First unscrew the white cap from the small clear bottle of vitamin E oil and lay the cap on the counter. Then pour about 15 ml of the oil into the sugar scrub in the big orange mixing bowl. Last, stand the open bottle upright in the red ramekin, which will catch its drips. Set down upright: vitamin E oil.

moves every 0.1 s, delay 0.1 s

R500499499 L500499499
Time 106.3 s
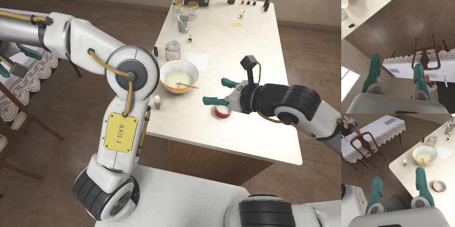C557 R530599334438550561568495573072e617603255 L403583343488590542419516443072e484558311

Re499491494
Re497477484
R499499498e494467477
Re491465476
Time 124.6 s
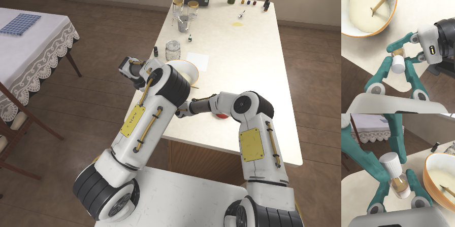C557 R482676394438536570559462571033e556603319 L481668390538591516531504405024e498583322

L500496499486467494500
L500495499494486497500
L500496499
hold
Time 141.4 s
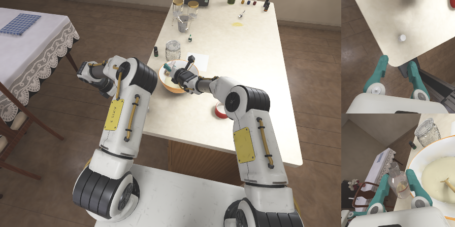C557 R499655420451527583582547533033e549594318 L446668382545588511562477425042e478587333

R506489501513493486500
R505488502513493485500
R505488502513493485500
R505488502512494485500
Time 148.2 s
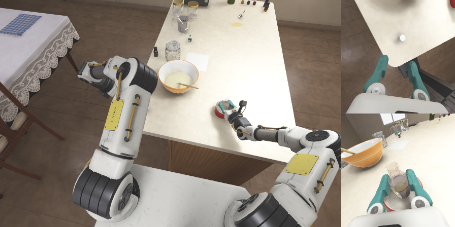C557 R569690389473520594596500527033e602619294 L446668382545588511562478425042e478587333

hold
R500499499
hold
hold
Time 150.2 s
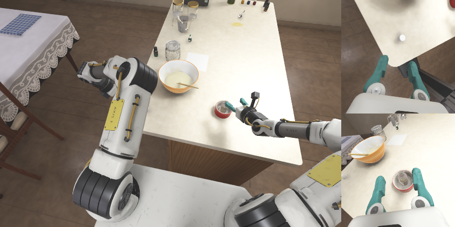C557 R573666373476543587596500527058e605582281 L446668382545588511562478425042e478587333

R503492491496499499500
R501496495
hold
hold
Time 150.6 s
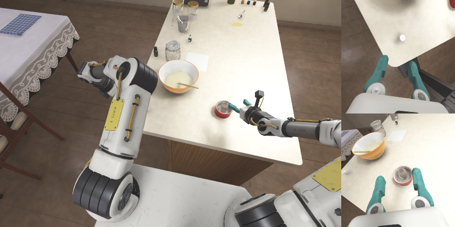C557 R574663370476548584596500528058e604578279 L446668382545588511562478425042e478587333

hold
hold
hold
hold
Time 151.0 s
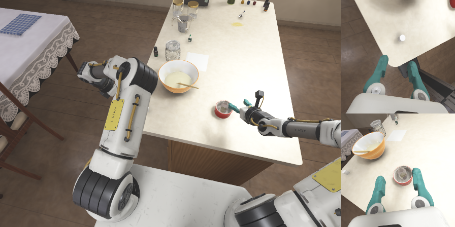C557 R574663370476548584596500528058e604578279 L446668382545588511562478425042e478587333

hold
hold
hold
hold
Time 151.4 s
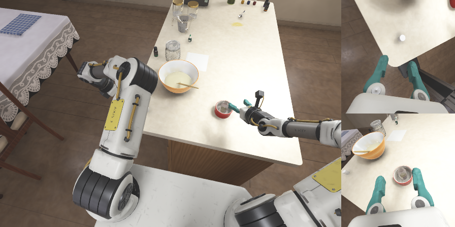C557 R574663370476548584596500528058e604578279 L446668382545588511562478425042e478587333

hold
hold
hold
hold
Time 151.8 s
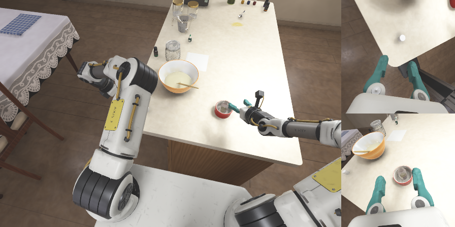C557 R574663370476548584596500528058e604578279 L446668382545588511562478425042e478587333

hold
hold
hold
hold
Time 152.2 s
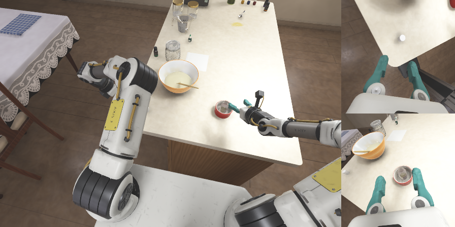C557 R574663370476548584596500528058e604578279 L446668382545588511562478425042e478587333

done
